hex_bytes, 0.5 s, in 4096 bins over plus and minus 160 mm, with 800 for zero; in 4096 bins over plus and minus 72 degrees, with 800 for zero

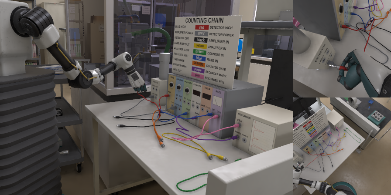R -9 369 1482, 26 77 59, 49 42 -76, 2, tips 17 34 106, 18 57 108, 7 45 63, -10 43 56, -22 42 51. Base. Camera 1266, 1 27 96, 100 -3 0

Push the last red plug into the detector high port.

8178188167E681E831FFF7FC7F08037FF802810800800800800800800800800800800800800
